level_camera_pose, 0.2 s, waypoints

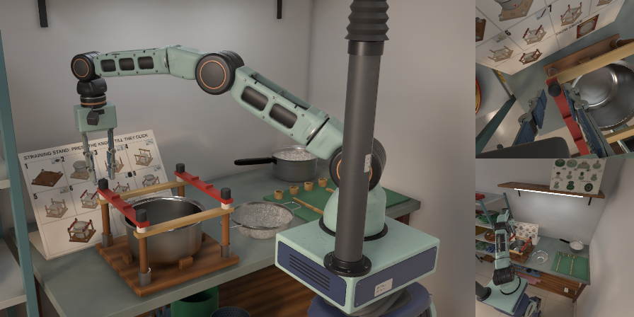R -356 465 1268, 3 100 1, 89 -3 46, 35. Base. Camera 1551, 0 32 95, 100 -1 0
R411616567503600501589497546035 B500500500

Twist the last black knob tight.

R411615567503600500589497546035
